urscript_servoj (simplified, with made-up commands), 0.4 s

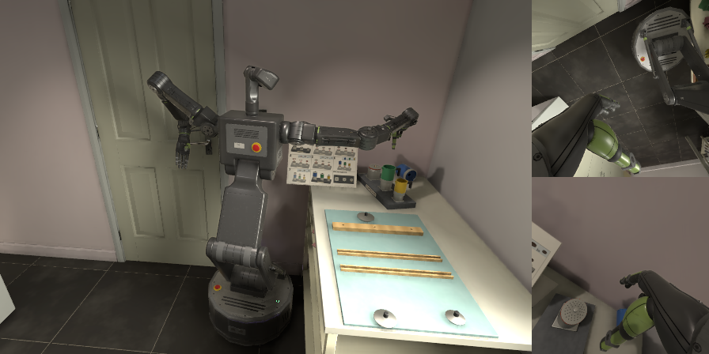R joints 56 88 -35 51 110 -79 -49, 391 -687 248, 10 6 -99, 97 20 11, 96, tips 15 -12 123, 24 106 124, 7 106 125, -10 41 66, -21 39 59. L joints 16 133 -61 138 115 -70 31, 24 379 162, -88 -37 -30, -21 -25 94, 96, tips 15 12 123, 21 -106 124, 4 -106 125, -13 -107 122, -28 -104 102. Torso joints 459. Base. Camera -1369 -437 785, 88 23 -42, 26 -97 2
right: servoj([0.9792, 1.5348, -0.6094, 0.8826, 1.9117, -1.3749, -0.8613])
right: rq_move(0)
right: set_thumb([0.015, -0.012, 0.123])
right: set_index([0.024, 0.106, 0.124])
right: set_middle([0.007, 0.106, 0.125])
right: set_ring([-0.010, 0.041, 0.066])
right: set_little([-0.021, 0.039, 0.059])
left: servoj([0.2754, 2.3247, -1.0593, 2.4121, 2.0148, -1.2185, 0.5467])
left: rq_move(0)
left: set_thumb([0.015, 0.012, 0.123])
left: set_index([0.021, -0.106, 0.124])
left: set_middle([0.004, -0.106, 0.125])
left: set_ring([-0.013, -0.107, 0.122])
left: set_little([-0.028, -0.104, 0.102])
set_torso([0.459])
set_base([0.000, 0.000, 0.0000])

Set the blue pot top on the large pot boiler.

right: servoj([0.8777, 1.6463, -0.7036, 0.9880, 2.0116, -1.1221, -0.6584])
right: set_index([0.023, 0.106, 0.124])
right: set_middle([0.006, 0.107, 0.126])
right: set_little([-0.022, 0.039, 0.059])
set_base([0.000, 0.000, 0.0001])
